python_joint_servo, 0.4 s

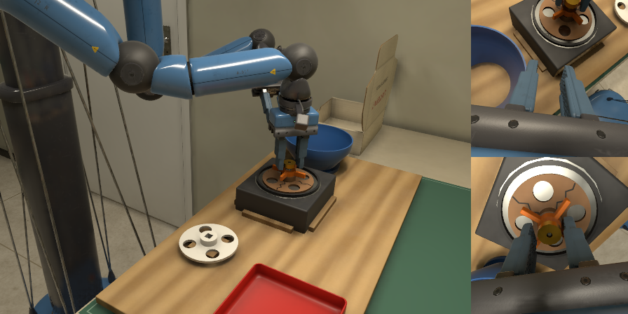R joints -42 43 54 0 -98 -95, 520 186 126, 0 0 -100, -68 -73 0, 36. L joints 45 -7 122 50 -104 111, 412 317 167, 56 -49 -67, -66 -75 0, 30. Torso joints 767. Base. Camera 882 -565 557, -50 74 -46, 82 57 2
right.servo_j([-0.740, 0.759, 0.947, 0.000, -1.706, -1.650])
right.gripper.move(0.036)
left.servo_j([0.792, -0.124, 2.128, 0.870, -1.815, 1.934])
left.gripper.move(0.030)
torso.move(0.767)
base.move(0.000, 0.000, 0.000)

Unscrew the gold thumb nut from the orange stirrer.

right.servo_j([-0.740, 0.758, 0.947, 0.000, -1.706, -0.751])
